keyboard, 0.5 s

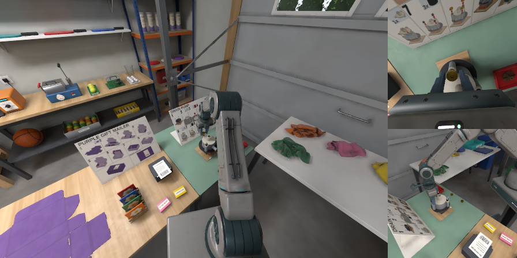R 73 670 684, 0 100 1, 93 0 37, 34. Base. Camera 822, 0 68 73, 100 0 0

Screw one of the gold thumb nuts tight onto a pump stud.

> r1 q47
